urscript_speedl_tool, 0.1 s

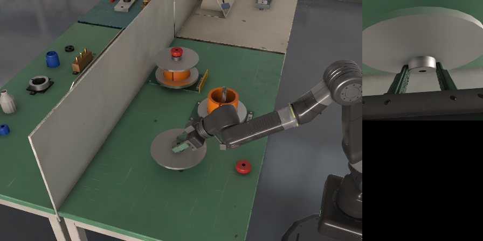R -12 951 972, -68 70 19, -27 0 -96, 47. Base. Camera 1033, 0 66 76, 100 0 0

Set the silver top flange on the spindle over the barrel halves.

speedl(in_tool([-0.102, -0.113, -0.157, 0.03, 0.01, 0.03]), a=5)
rq_move(169)
set_base([0.000, 0.000, 0.00])
